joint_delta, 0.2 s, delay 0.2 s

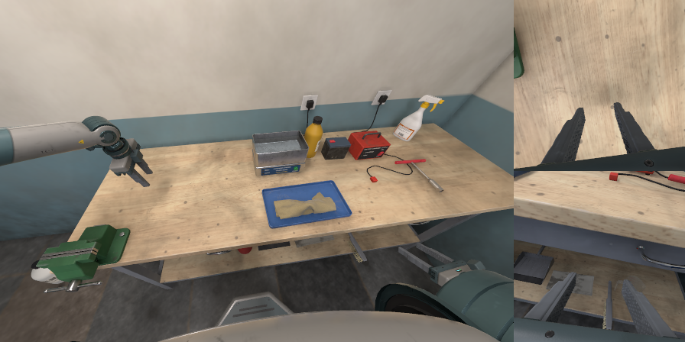R joints 134 147 -140 86 109 -40 -77, 275 -689 824, 80 5 -60, 7 -100 0, 79. L joints 98 54 -114 97 -94 65 -45, 643 377 1032, 14 0 -99, 99 0 14, 50. Torso joints 858. Base. Head -8 48. Camera 131 -12 1581, 66 -9 -75, -14 -99 0

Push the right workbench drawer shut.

R382505540590506520549530 L500500500499500500500500 B500500500
